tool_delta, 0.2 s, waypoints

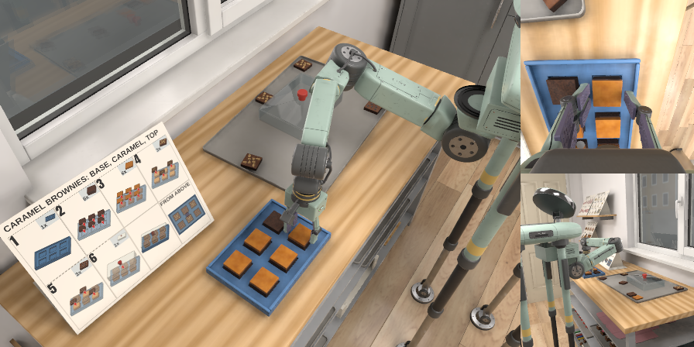R 101 934 659, 0 100 0, 78 0 -62, 57. Base. Camera 989, 0 74 67, 100 0 0

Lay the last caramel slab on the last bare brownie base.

R504498483500500500500
